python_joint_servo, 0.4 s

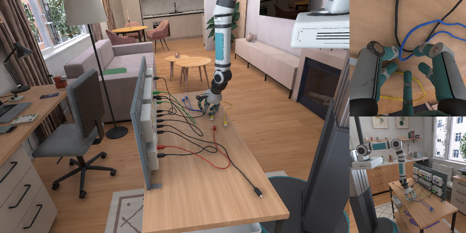R joints -5 76 104 27 -27 70, 549 -7 829, 41 -17 -90, -6 -99 16, 44, tips 0 -30 146, 28 -9 147, 17 24 146, -18 24 146, -28 -9 147. Torso joints 943. Base. Camera 146 1029 1410, 45 -75 -48, -88 -47 -9
arm.servo_j([-0.090, 1.335, 1.820, 0.463, -0.472, 1.221])
arm.gripper.move(0.044)
arm.move_thumb(0.000, -0.030, 0.146)
arm.move_index(0.028, -0.009, 0.147)
arm.move_middle(0.017, 0.024, 0.146)
arm.move_ring(-0.018, 0.024, 0.146)
arm.move_little(-0.028, -0.009, 0.147)
torso.move(0.943)
base.move(0.000, 0.000, 0.000)

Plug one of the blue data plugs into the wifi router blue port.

arm.servo_j([-0.089, 1.316, 1.836, 0.465, -0.469, 1.219])
arm.move_index(0.029, -0.009, 0.146)
arm.move_little(-0.028, -0.010, 0.146)
